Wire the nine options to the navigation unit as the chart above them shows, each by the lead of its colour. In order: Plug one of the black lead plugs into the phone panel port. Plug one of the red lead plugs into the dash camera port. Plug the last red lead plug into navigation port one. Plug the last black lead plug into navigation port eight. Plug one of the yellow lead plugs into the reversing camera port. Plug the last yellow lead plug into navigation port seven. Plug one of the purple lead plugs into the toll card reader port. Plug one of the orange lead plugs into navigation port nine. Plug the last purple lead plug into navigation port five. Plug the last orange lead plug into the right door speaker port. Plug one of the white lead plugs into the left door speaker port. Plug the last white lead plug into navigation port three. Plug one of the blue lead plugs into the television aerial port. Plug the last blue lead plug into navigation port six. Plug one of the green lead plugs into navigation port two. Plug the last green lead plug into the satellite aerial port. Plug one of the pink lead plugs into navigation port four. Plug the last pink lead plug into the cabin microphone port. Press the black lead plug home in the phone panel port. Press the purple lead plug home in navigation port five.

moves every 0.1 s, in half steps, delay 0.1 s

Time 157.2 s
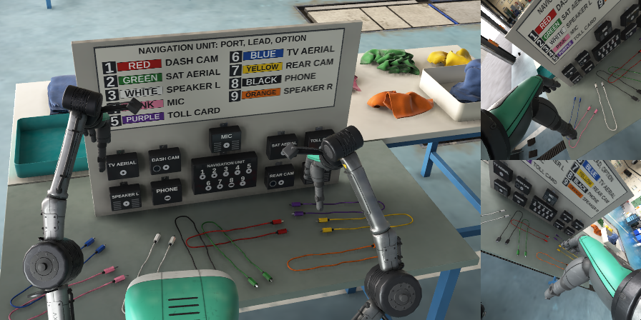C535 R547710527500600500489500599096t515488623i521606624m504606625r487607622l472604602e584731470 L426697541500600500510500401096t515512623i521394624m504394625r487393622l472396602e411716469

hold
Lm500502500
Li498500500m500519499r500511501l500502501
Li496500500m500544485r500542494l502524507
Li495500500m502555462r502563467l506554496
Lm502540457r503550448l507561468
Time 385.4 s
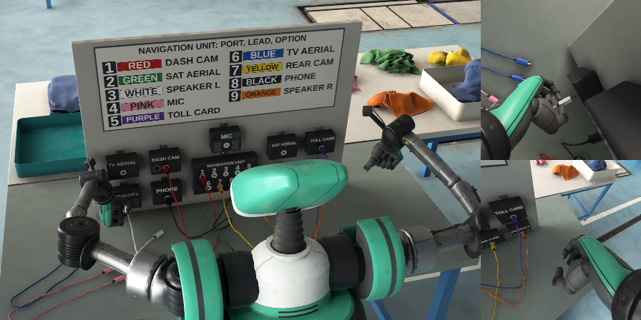C535 R600753609458591500556526579009t518530606i517565608m507543574r490540566l478539559e654736525 L423800611572555542556418511002t519465606i519443608m506455563r490457555l478458550e412738509

hold
L500498502
L497500505
L498500508t500493497i501509494r500500501
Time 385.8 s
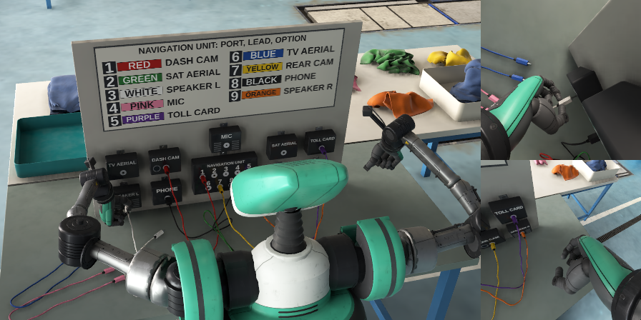C535 R600754609458591500556526579009t518530606i517565608m507543574r490540566l478539559e654736525 L423800612572555541556418511002t519465606i519443608m506455563r490457555l478458550e413738510

L498498510
L498498510498498500500
L499498510t501492496i502510493
L499498510t502489495i503512492
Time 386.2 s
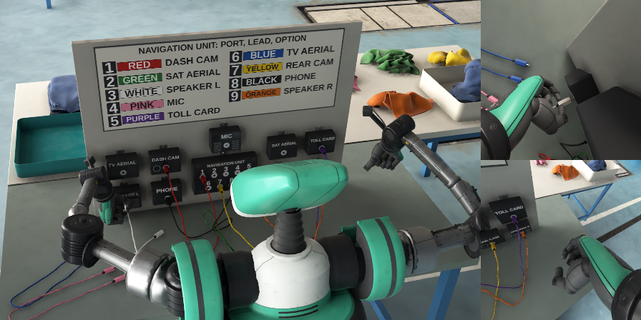C535 R600753609458591501556526579009t518530606i517565608m507543574r490540566l478539559e654736525 L423800613572556541556418513002t518466606i518443608m506455563r490457556l478458551e414738512

L497498512t502487494i503513491
L497498512t502485492i503515489
L499496512502500500500t503484491i504517488
L499496512t504482490i504518486
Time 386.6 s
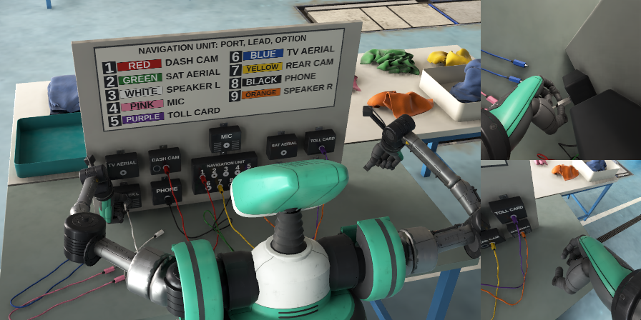C535 R600753609458591501556526579009t518530606i517565608m507543574r490540566l478539559e654736525 L423800614572556541556418513002t517465606i519443608m506455563r490457556l478458551e415738513

L499496512
L499494512
L498494514
L498494514
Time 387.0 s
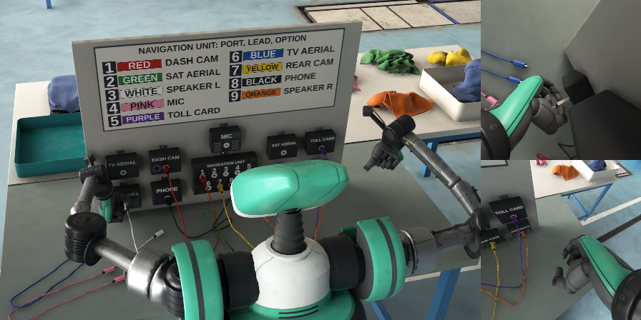C535 R600753608458591501556526579009t518530606i517565608m507543574r490540566l478539559e654736525 L422800615572556541556418513001t517465606i519443608m506455563r490457556l478458551e415738514

L498494514
L499496512
L499494512
L499494512
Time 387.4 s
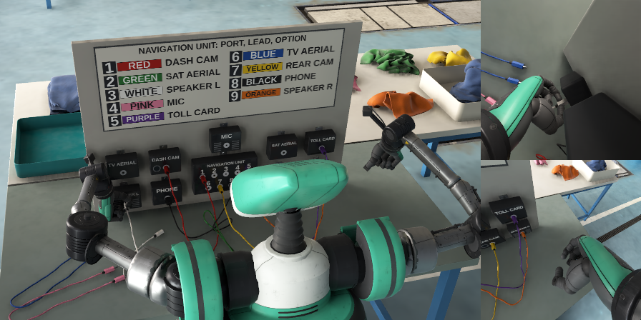C535 R600753609458591501556526579009t518530606i517565608m507543574r490540566l478539559e654736525 L422799616572556541556418513001t516465606i519443608m506455563r490457556l478458551e416738515

L499494514
hold
L498494514
Lt504482489i504518487
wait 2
L500496508
L501496504
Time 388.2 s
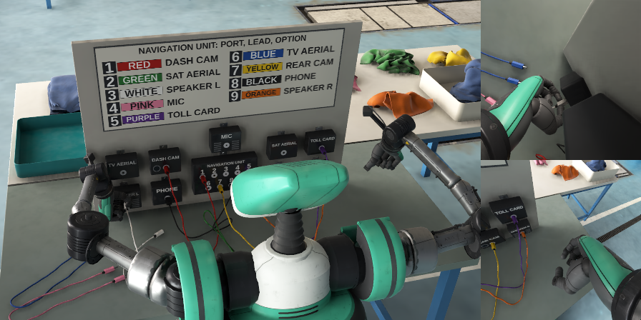C535 R600753608458591501556526579009t518530606i517565608m507543574r490540566l478539559e654736525 L422799616572556541556418513001t516465606i518443608m506455563r490457556l478458551e416738516

L502498499
L503500497t503486493i503515491
L501500496t501495498i501505498
Lt499500500i500499500
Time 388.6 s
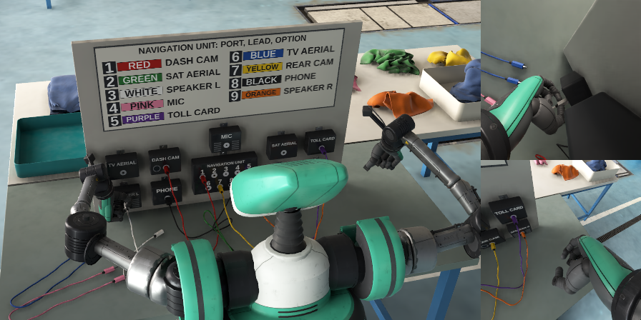C535 R600753609458591500556526578009t518530606i517565608m507543574r490540566l478539559e654736525 L422800616572555542556418512001t517465606i519443608m506455563r490457556l478458551e415738514

Lt499501500
Lt499502500i499498500
Lt499503500i499498500
Lt500506500i499494499m500501502r500501501l500501501
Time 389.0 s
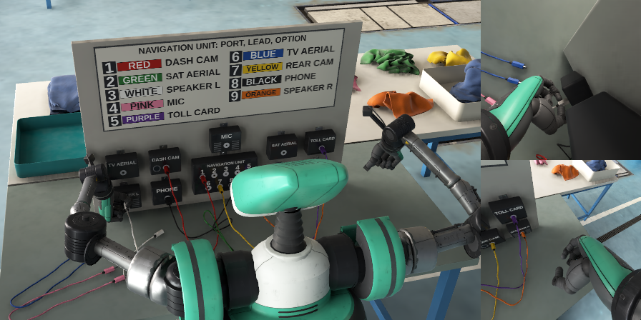C535 R600754609458591500556526579009t518530606i517565608m507543574r490540566l478539559e654736525 L422799615572555542556418512004t516466606i518441608m506455563r490457556l478458551e415738514

Lt501505500m500501505r500500503
Lt502502500m500500506r500501504l500501504
Li500499500m500500506r500503504l501503505
L500498498m500500506r500502506l501502506
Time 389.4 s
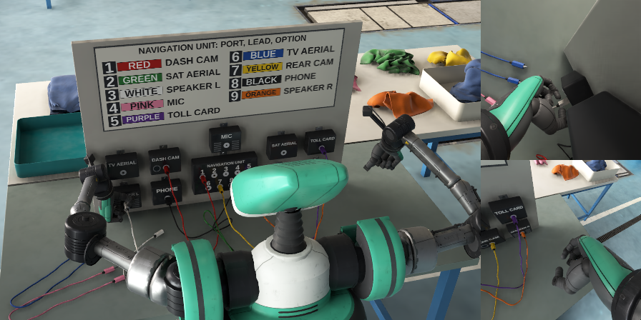C535 R600754609458591500556526579009t518530606i517565608m507543574r490540566l478539559e654736525 L422800615572555542556418512011t517472606i518435607m506455567r490458559l478459552e415738514

L501498490504494501500m500501505r500500504
L503498480508488502500r500499503l500499503
L504498474512484503500r500500502l500500502
L505498472512484503500
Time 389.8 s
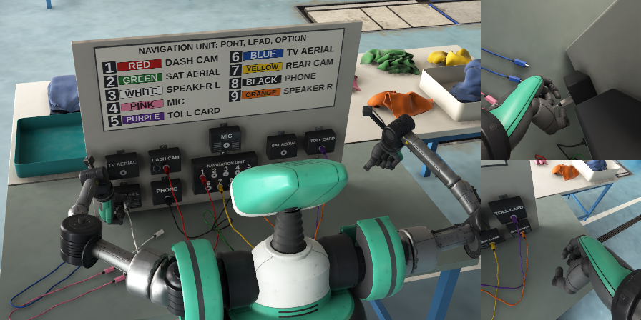C535 R600754609458591500556526579009t518530606i517565608m507543574r490540566l478539559e654736525 L422800613570555546556418512010t517471606i518435608m506456573r490459564l479461558e413738510

L504498474510486502500e480488456
L505498479508488500500r500500501
L505498489506492500500
hold
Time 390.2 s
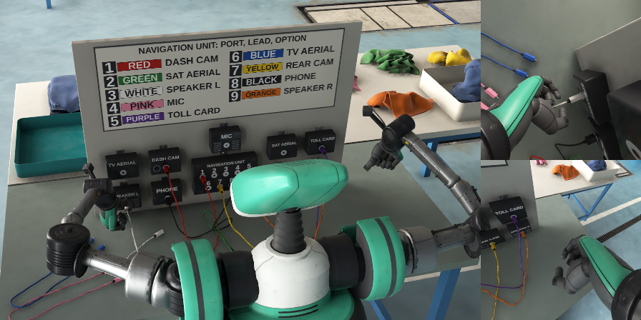C535 R600753609458591501556526579009t518530606i517565608m507543574r490540566l478539559e654735525 L423799609563552557556418512010t517471606i518435608m506456574r490460566l478461560e408736500

L500498500
hold
L499498496t500501500i500499500
L494490474499500504500
L490482450498500508500
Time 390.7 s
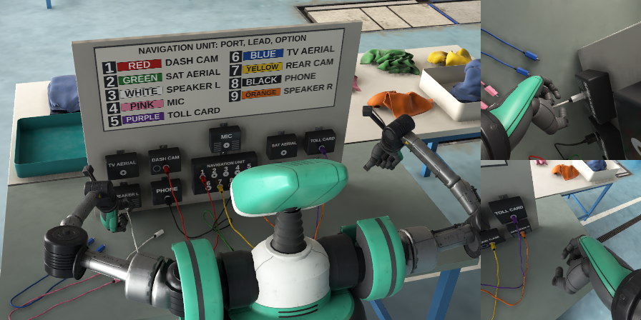C535 R600754609458591500556526579009t518530606i517565608m507543574r490540566l478539559e654735525 L423799608563551559556418512011t517471606i518435608m506456574r490459566l478461560e408736499

L489476431498502510500
L489472421497504514500
L496466417495512519500
L505462417494522523500
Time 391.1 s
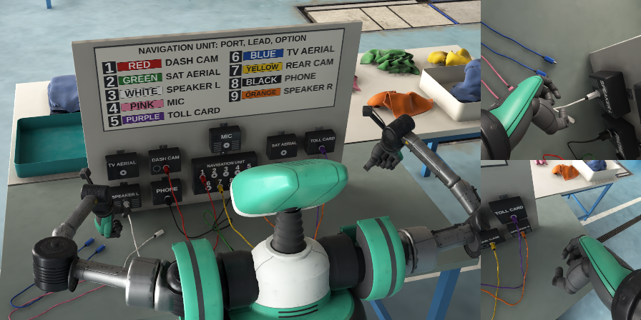C535 R600753609458591500556526579009t518530606i517565608m507543574r490540566l478539559e654735525 L421795595559557557562423513012t517472606i518434608m506456574r490459566l478461560e404735486

L516460421493532529500
L525462432494540532500
L540468448496542534500
L550474467497542534500
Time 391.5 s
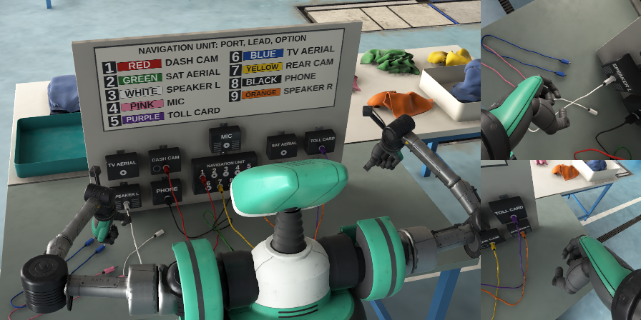C535 R600753609458591500556526579009t518530606i517565608m507543574r490540566l478539559e654735525 L424787578556571543578437501012t517472606i518434608m506456574r490459566l478461560e404735472

L561482489499542535500
L566490506501542535500
L564502524504542534500e500484549
L552510538506540533500e504480559
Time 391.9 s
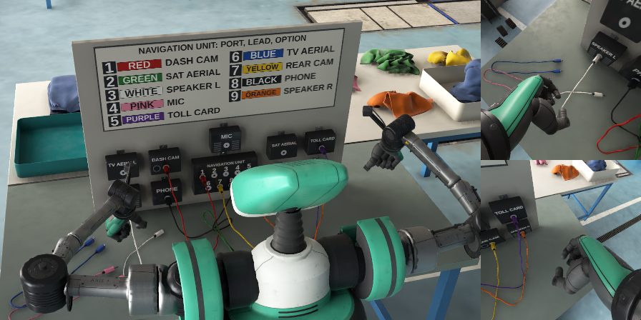C535 R600753609458591501556526579009t518530606i517565608m507543574r490540566l478539559e654735525 L435784574546584527588460475012t517472606i518434608m506456574r490459566l478461560e404734474

L533522550510540534500
L518532558513540532500
L505542563515538531500
L494552563516534527500
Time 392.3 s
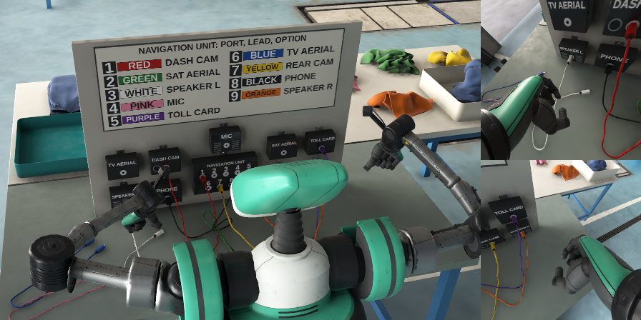C535 R600754609458591500556526579009t518530606i517565608m507543574r490540566l478539559e654736525 L442789583532593521584483448012t517472606i518434608m506456574r490459566l478461560e405731486

L493568546512524518500
L495578528508512510500
L497572512
L497556503502500500500
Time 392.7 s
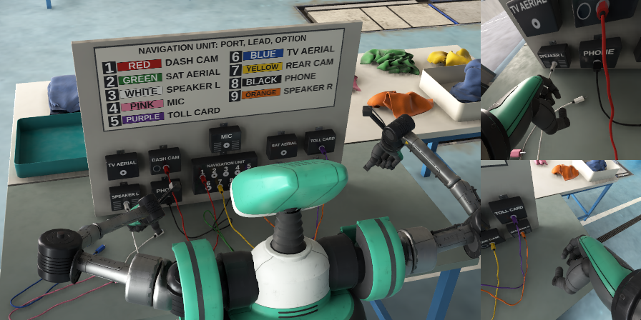C535 R600753609458591501556526579009t518530606i517565608m507543574r490540566l478539559e654736525 L442802594522595523574499433012t517472606i518434608m506456574r490459566l478461560e406734494

L498532500
hold
hold
hold
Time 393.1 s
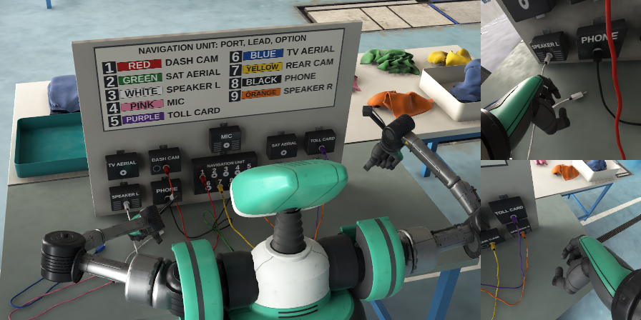C535 R600753609458591501556526579009t518530606i517565608m507543574r490540566l478539559e654736525 L441810594522595524574500432012t517472606i518434608m506456574r490459566l478461560e407737496

L506508518
L510518535500502500500
L512524540e517500546
L511524532
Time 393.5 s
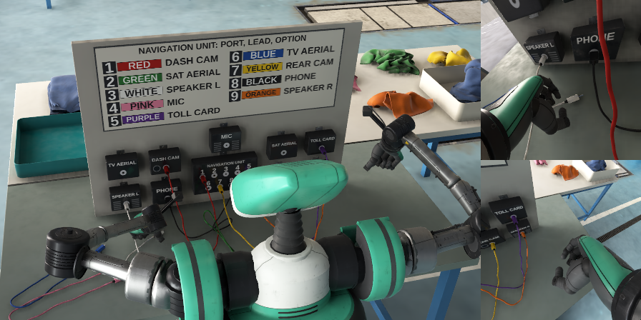C535 R600753609458591501556526579009t518530606i517565608m507543574r490540566l478539559e654736525 L443812599522595524573500432012t517472606i518434608m506456574r490459566l478461560e408737500

L508524518
L502524507
L500516500
L500506500
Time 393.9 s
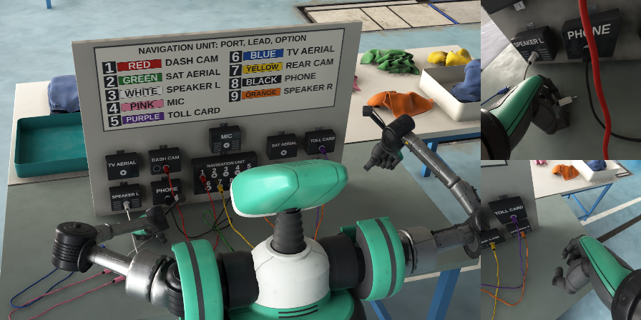C535 R600753609458591501556526579009t518530606i517565608m507543574r490540566l478539559e654736525 L444817603522595524573500432012t518472606i518434607m506456574r490459566l478461560e411738506

Lt500500501
Lt500498501i500502500
Lt500496501i500504501
Lt500496501i500505501
Li501505500
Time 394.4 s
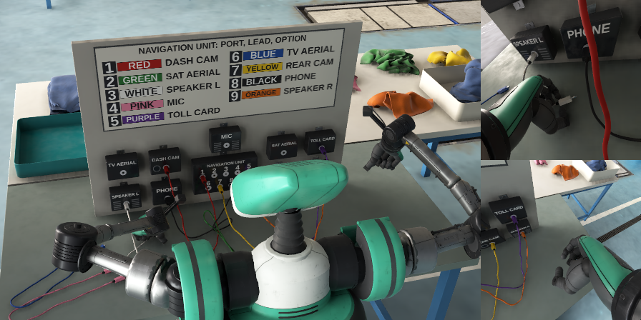C535 R600753609458591501556526579009t518530606i517565608m507543574r490540566l478539559e654736525 L444817602522595524573500432009t518471606i518436608m506456574r490459566l478461560e411739506

Lt500498500i501505500
Lt500498500i501505500
Lt500499499i500503498
Lt501490495i502511494m500500498r500500498l501499498
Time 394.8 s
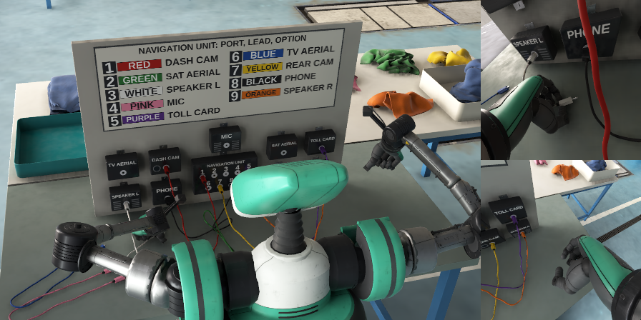C535 R600753609458591501556526579009t518530606i517565608m507543574r490540566l478539559e654736525 L444817603522595524573500432004t518468606i519441608m506456574r490459566l478461560e411739506

Lt501482490i503517489m500500497r500500497
Lt502480489i504518488m500500497l501500497
Li503517489m500500497r500500497l501500497
Lm500500497r500500497
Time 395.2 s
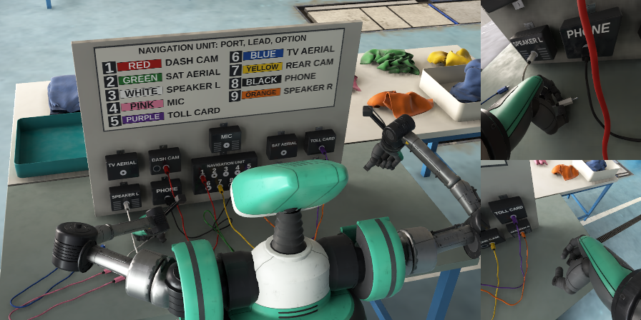C535 R600753609458591501556526579009t518530606i517565608m507543574r490540566l478539559e654736525 L444817603522595524573500432001t518466605i519444606m506456571r490459564l479461557e411739506

Lt502481490m500500497r500500497l500500498
Li504518489m500500497r500500497l500500498
hold
L497500497t502480489m500500497r500499497l500499498
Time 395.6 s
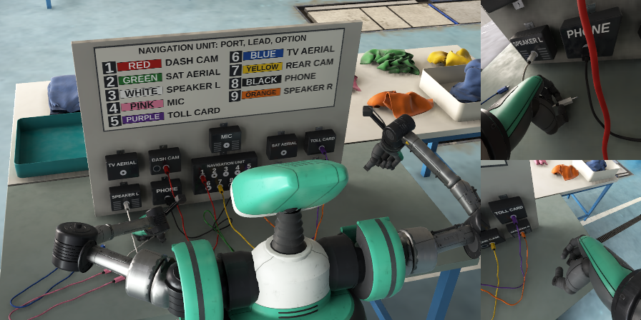C535 R600753609458591501556526579009t518530606i517565608m507543574r490540566l478539559e654736525 L444817603522595524573500432001t518465605i519443607m507456567r491460560l479461554e411739506

L495486486
L492470475
L491456469t502484491i503516491m500499498r499499498l500499498
L490454465t502488494i503512494m500499498
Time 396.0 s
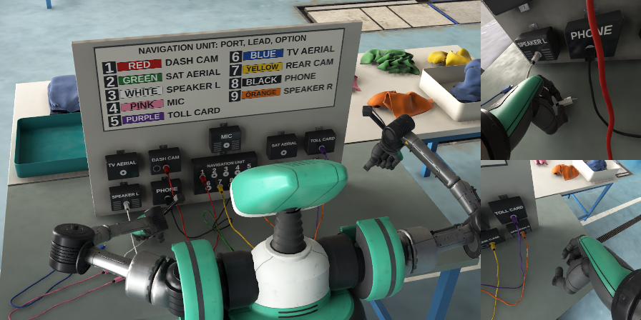C535 R600754609458591500556526579009t518530606i517565608m507543574r490540566l478539559e654736525 L443815600522595524573500432000t517465606i519443607m507456564r491459558l479460552e409738503

L492458467500502498500t502490495i502511495m500499498
L492466475t502487493i503513493r500499499l500499499
L495480486t502488494i503512494
Lt501490495i502510495
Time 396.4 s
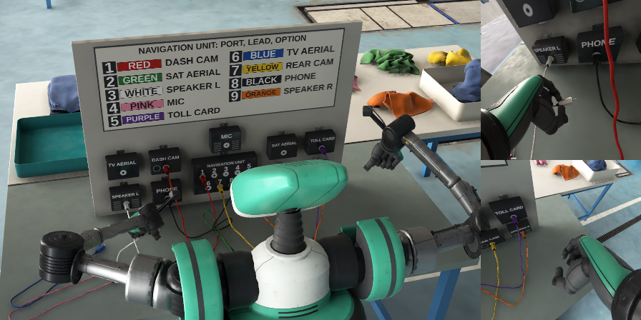C535 R600753609458591501556526579009t518530606i517565608m507543574r490540566l478539559e654736525 L441806593523594524573500431002t517466606i519444608m507455562r490458556l478459551e406736494

Lr500499500
L500500500
L501498496l500500501
L508486477500498500500
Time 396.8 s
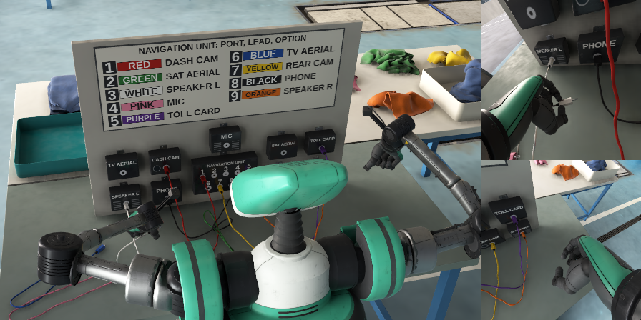C535 R600754609458591500556526579009t518530606i517565608m507543574r490540566l478539559e654736525 L441805593523594524573500431002t517466607i519444608m507455562r490457555l478458550e406735493

L515468456498496500500
L521438450495484495500
L524412453492470490500t502487493i502512494e498472483
L535398461491460485500t503485492i503513492m500500501
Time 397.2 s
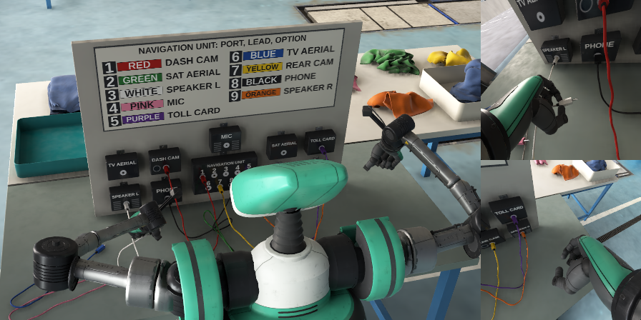C535 R600753609458591500556526579009t518530606i517565608m507543574r490540566l478539559e654736525 L444798586523594524576498435002t517466607i519444608m507455562r490457556l478458551e405734488

L549396469490456483500t503483491i502515491
L579424489489460485500t504482489i503517489
L605452510493466488500t503480487i504518488e539452605
L622478525495474488500t504479487e560458622
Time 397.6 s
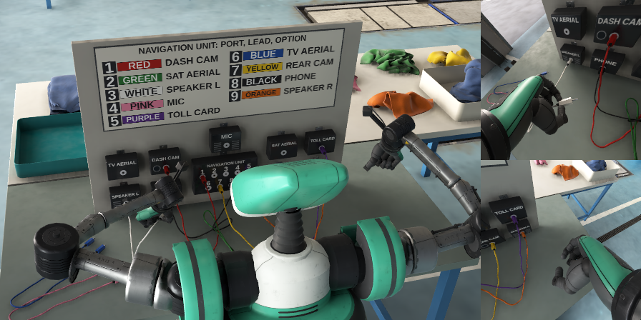C535 R600753609458591501556526579009t518530606i517565608m507543574r490540566l478539559e654735525 L454779579526593526591486460001t517466607i519444608m507455563r490457556l478458551e407727494

L625492529496478491500i504518488e569470619
L624500531496478491500e581478613
L624498533499478489500
L623498537499478489500
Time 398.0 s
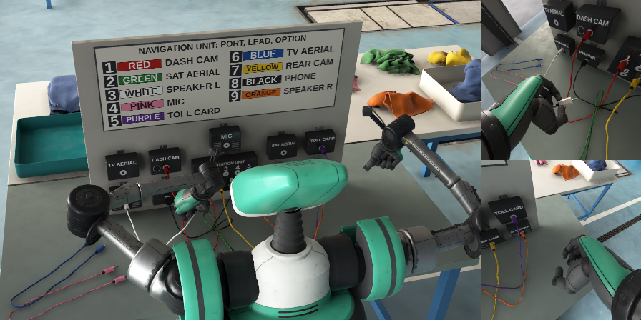C535 R600754609458591500556526579009t518530606i517565608m507543574r490540566l478539559e654736525 L480776585528592528595478478001t517466606i519444607m507455563r490457556l478458551e421720518

L615502544499474487500
L586504561502464484500
L553508575503456480500
L520512585503456480500
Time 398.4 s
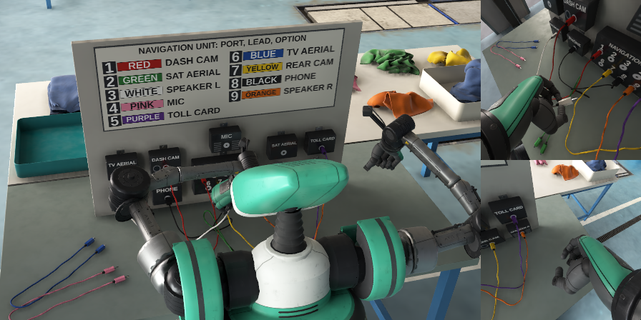C535 R600754609458591501556526579009t518530606i517565608m507543574r490540566l478539559e654735525 L503777595529590533595470498001t517466606i519444607m507455563r490457556l478458551e441720536

L498518588504462483500
L487524585505476489500
L480528579503490495500
L479528567
